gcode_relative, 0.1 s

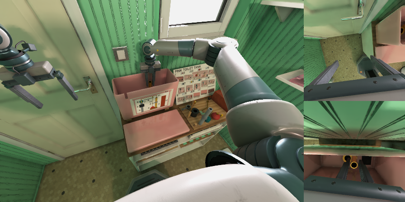R 693 -218 993, 0 0 -100, -12 -99 0, 34. L 554 263 1135, 0 0 -100, 0 -100 0, 128. Base. Head -20 48. Camera 131 -26 1470, 63 -23 -75, -34 -94 0

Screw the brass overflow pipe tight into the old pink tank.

T1 G91 G1 X0.0 Y0.0 Z0.0 A0.0 B0.0 C11.0 S34.2
